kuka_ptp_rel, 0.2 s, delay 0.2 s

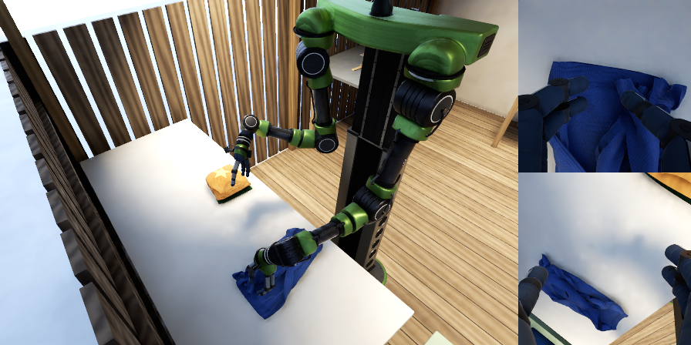R joints 41 -18 128 59 -84 115, 405 -305 202, 34 21 -92, -78 -49 -40, 118, tips 0 -68 145, 12 67 146, -12 67 147. L joints -8 11 83 39 -68 87, 618 92 83, 38 1 -93, 7 -100 2, 32, tips 0 25 145, 12 -24 146, -12 -24 147. Torso joints 747. Base. Camera 919 590 1134, -43 -62 -66, -79 61 -5

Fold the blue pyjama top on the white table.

R: GRIP(118.5)
L: PTP_REL {A1 2.05, A2 3.28, A3 -4.72, A4 -0.05, A5 -3.19, A6 2.21}
L: GRIP(32.0)
